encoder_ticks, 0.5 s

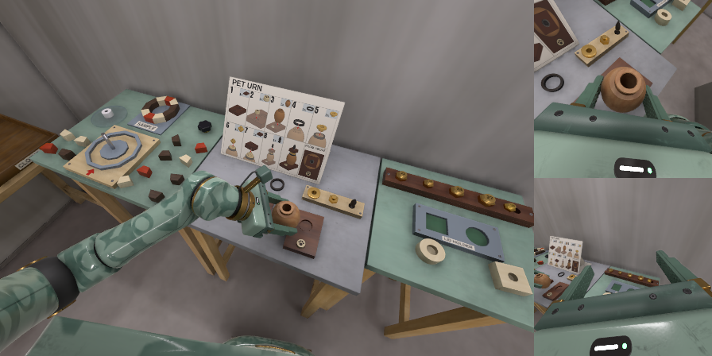R joints -10 10 95 140 -106 104 -77, 231 -464 348, 99 14 -7, 15 -96 23, 110. L joints 27 30 -48 116 -147 67 -38, 407 2 83, 24 -73 -64, -95 -31 0, 67. Torso joints 335. Base. Head 8 52. Camera 141 11 572, 60 9 -79, 14 -99 0
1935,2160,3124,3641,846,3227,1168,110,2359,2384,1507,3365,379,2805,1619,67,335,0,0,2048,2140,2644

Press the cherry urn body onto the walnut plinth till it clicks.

1935,2159,3125,3641,846,3227,1168,110,2399,2284,1463,3273,326,2802,1635,56,335,0,0,2048,2140,2644
